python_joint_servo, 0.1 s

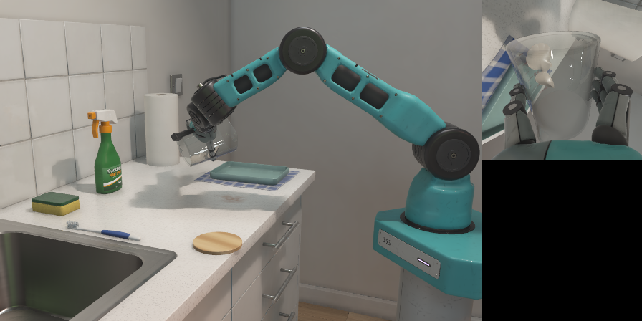R joints 27 51 79 62 15 16, 425 -501 127, -23 -84 -50, 28 -55 79, 100, tips 0 -63 122, 19 51 124, 0 51 123, -19 52 123. Camera 848 792 395, -38 -90 -24, -92 39 0
arm.servo_j([0.476, 0.890, 1.382, 1.075, 0.270, 0.282])
arm.gripper.move(0.100)
arm.move_thumb(0.000, -0.063, 0.122)
arm.move_index(0.019, 0.051, 0.124)
arm.move_middle(0.000, 0.051, 0.123)
arm.move_ring(-0.019, 0.052, 0.123)

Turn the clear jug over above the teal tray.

arm.servo_j([0.477, 0.884, 1.418, 1.083, 0.266, 0.442])
arm.gripper.move(0.085)
arm.move_thumb(0.000, -0.040, 0.128)
arm.move_index(0.019, 0.039, 0.125)
arm.move_middle(0.000, 0.038, 0.124)
arm.move_ring(-0.019, 0.039, 0.125)
